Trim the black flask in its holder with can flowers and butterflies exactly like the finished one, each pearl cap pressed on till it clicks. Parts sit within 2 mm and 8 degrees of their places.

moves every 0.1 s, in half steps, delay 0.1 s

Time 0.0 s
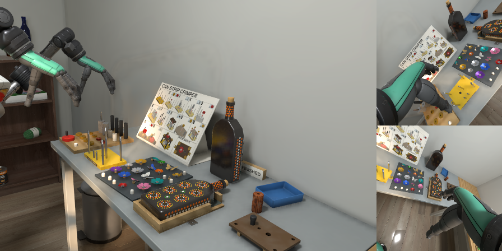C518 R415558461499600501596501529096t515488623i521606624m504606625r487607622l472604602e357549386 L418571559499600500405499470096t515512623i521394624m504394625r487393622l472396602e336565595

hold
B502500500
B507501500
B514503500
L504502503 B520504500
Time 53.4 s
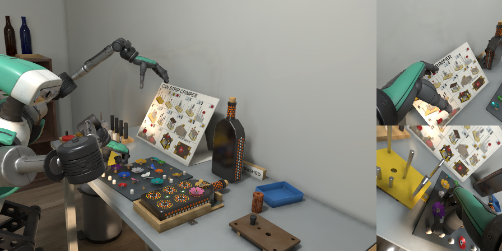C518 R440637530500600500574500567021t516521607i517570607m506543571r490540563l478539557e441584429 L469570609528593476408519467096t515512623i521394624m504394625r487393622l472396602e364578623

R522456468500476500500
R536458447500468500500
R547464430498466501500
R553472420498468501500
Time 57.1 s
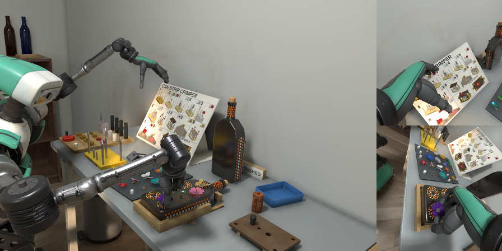C518 R491627458500600500490500600021t516521607i517570607m506543571r490540563l478539557e424597398 L469570609528593476408519467096t515512623i521394624m504394625r487393622l472396602e364579623

R499508498
R500504500i500499500
Rt500499500i500501500
Rt500498500i500502500
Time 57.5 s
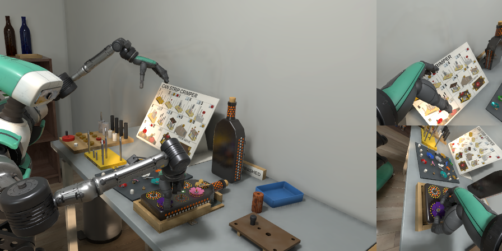C518 R491629458500600500490500600021t516521607i517570608m506543571r490540563l478539557e423597398 L469570609528593476408519467096t515512623i521394624m504394625r487393622l472396602e364579623

Rt500497500i500503500
Rt499496501i499506500m500500501r500500501l500500501
Rt499498500m500500502r500500502l500500502
Rt500499500m500500503
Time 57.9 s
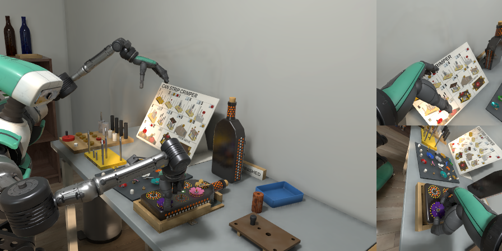C518 R491629458500600500490500600026t516517607i517574608m506543571r490540563l478539557e423597398 L469570609528593476408519467096t515512623i521394624m504394625r487393622l472396602e364579623

Rr500500502
Rl501500501
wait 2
R498492501
R498484501t500499500i500501500
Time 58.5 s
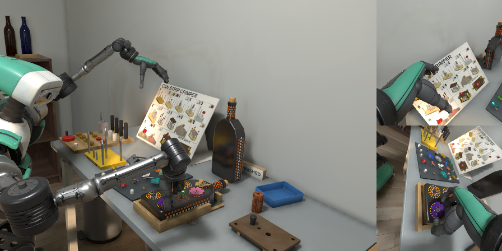C518 R491629458500600500490500600029t516517607i516577608m506543574r491540566l479539559e423597398 L469570609528593476408519467096t515512623i521394624m504394625r487393622l472396602e364579623

R493476513500496500500
R488476529500492500500i500501500
R477480555500490500500
R467488579500490500500e516490517
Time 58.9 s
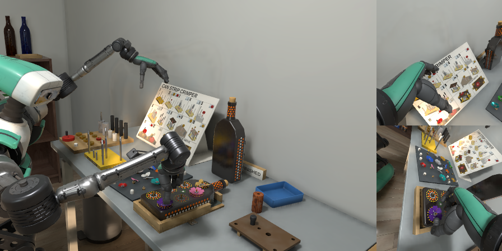C518 R489625461500600500488500599030t516516607i516578608m506543574r491540566l479539559e425596399 L469570609528593476408519467096t515512623i521394624m504394625r487393622l472396602e364579623

R461494593500490500500e517488520
R459496598500490500500e519490524
R460502600500490500500e526492532
R460504600502492499500
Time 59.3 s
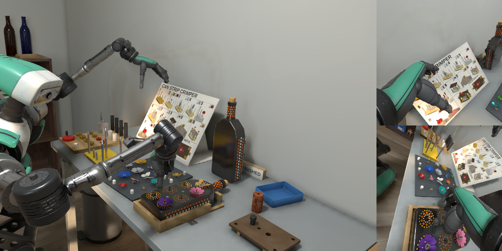C518 R482623479500600499480501598030t516516607i516578608m506543574r491540566l479539559e428594404 L469570609528593476408519467096t515512623i521394624m504394625r487393622l472396602e364578623

R459506598502492499500
R457506599502492499500
R457508599500492500500e531494549
R459512598501492502500e528488553
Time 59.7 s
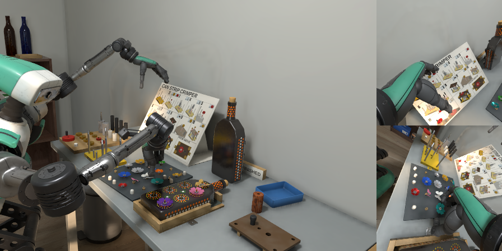C518 R473625500500600500474500597030t516516607i516578608m506543574r491540566l479539559e435594412 L469570609527593476408519467096t515512623i521394624m504394625r487393622l472396602e364578623

R461518597503490501500
R462524595502490499500
R466534581500490500500
R473538564502490499500
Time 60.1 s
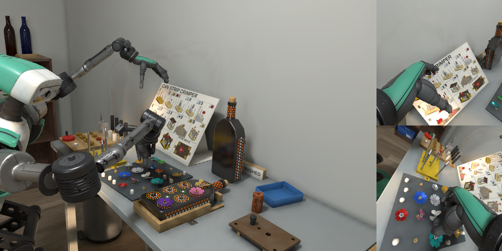C518 R465629521500600499467500595030t516516607i516578608m506543574r491540566l479539559e441593425 L469570609528593476408519467096t515512623i521394624m504394625r487393622l472396602e364578623

R484534538502494499500e510510524
R492528515e505504509
R499516503
hold
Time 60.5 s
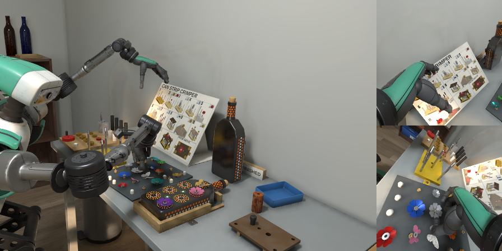C518 R461636530500600499463501593030t516516607i516578608m506543574r491540566l479539559e444595431 L469570609527593476408519467096t515512623i521394624m504394625r487393622l472396602e364579623

hold
R499500498
hold
hold
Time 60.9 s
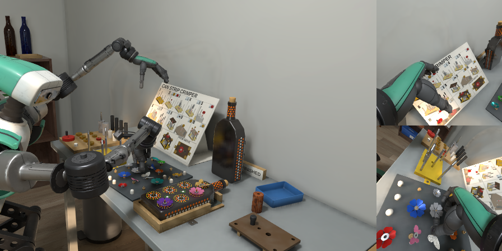C518 R461637530500600500463500593030t516516607i516578608m506543574r491540566l479539559e444595431 L469570609528593476408519467096t515512623i521394624m504394625r487393622l472396602e364578623

R501504502
R499510503
R499514503
R500512500
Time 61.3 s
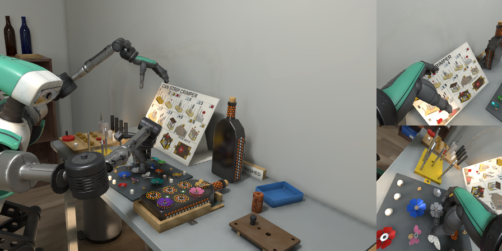C518 R461638531500600500463500593030t516516607i516578608m506543574r491540566l479539559e444595431 L469570609528593476408519467096t515512623i521394624m504394625r487393622l472396602e364578623

R500508500
hold
hold
R500500500t500502500i500497500
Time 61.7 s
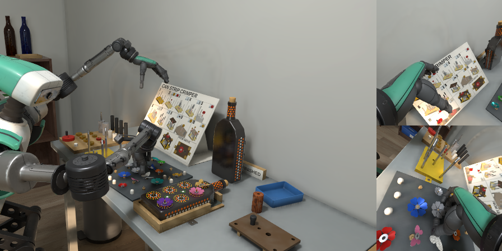C518 R461640531500600500463500593030t516516607i516578608m506543574r491540566l479539559e444596431 L469570609528593476408519467096t515512623i521394624m504394625r487393622l472396602e364579623

Rt500505499i500495500
Ri501495500
Rt501505500i501495500
Ri501495500
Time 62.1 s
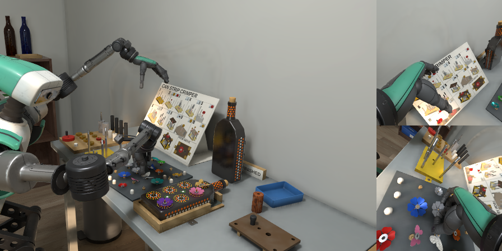C518 R461640531500600500463500593023t516520606i517573608m506543574r491540566l479539559e444596431 L469570609528593476408519467096t515512623i521394624m504394625r487393622l472396602e364578623

Rt500501500i500498500
Rt500499500m500500499r500500499l500500499
Rm500500498r500500498
Rt500501499i500498499l500500498
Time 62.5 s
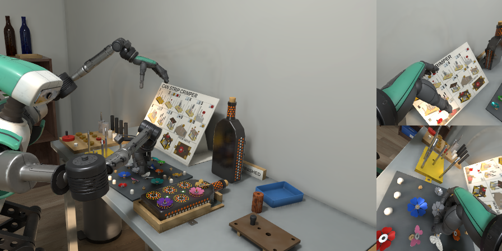C518 R461640531500600500463500593022t517521607i517571608m506543573r491540565l479539559e444596431 L469570609528593476408519467096t515512623i521394624m504394625r487393622l472396602e364578623

Rm500500498r499500498
hold
Ri500498500
Rm500500499l500501499
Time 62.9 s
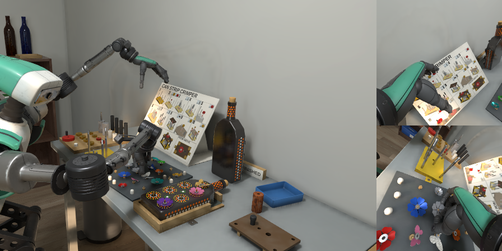C518 R461640531500600500463500593021t517521606i517571607m506543571r490540563l479539557e444596431 L469570609528593476408519467096t515512623i521394624m504394625r487393622l472396602e364579623

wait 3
R500502500
hold
hold
R500494500
R500484500
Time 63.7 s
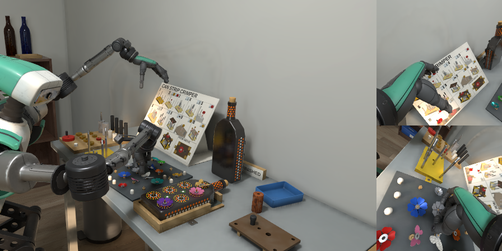C518 R461640531500600500463500593021t517521606i517571608m506543570r490540563l478540556e444596431 L469570609528593476408519467096t515512623i521394624m504394625r487393622l472396602e364578623

R502468499
R505456493500502500500
R521448475500506500500
R541446458500510500500e491480478
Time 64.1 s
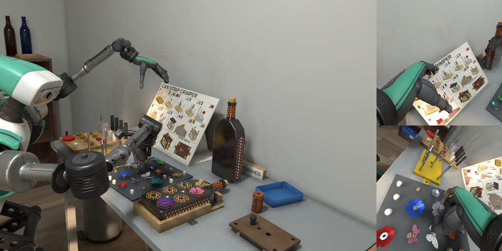C518 R462634530500600500463500593021t517521606i517571608m506543570r490540563l478540556e444595431 L469570609528593476408519467096t515512623i521394624m504394625r487393622l472396602e364578623

R558454442500512500500e488482473
R567466431500510500500e487488471
R572476426500508500500
R572484426498508501500
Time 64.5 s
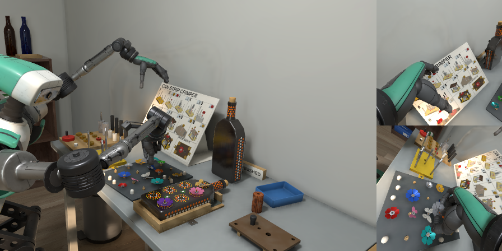C518 R473625519500600500471500596021t517521606i517571608m506543570r490540563l478540556e441591426 L469570609528593476408519467096t515512623i521394624m504394625r487393622l472396602e364578623

R573488428498510501500
R573490428500510500500
R575496427500510500500e498498496
R573500428500510500500e502496504
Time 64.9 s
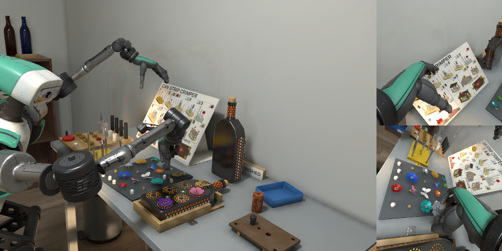C518 R489622504500600500477500597021t517521606i517571608m506543570r490540563l478540556e440592423 L469570609528593476408519467096t515512623i521394624m504394625r487393622l472396602e364578623

R563504435499510498500e502498504
R552508448499510498500
R533512464497508499500
R518514484
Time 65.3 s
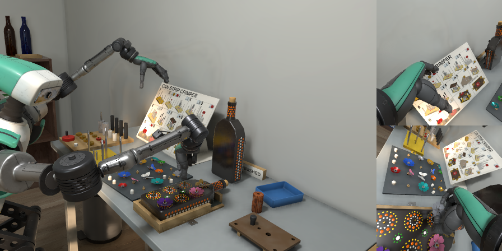C518 R502623490500600501484499599021t517521606i517571608m506543570r490540563l478540556e440592424 L469570609528593476408519467096t515512623i521394624m504394625r487393622l472396602e364578623

R506510495
R500504500
R498500501
hold
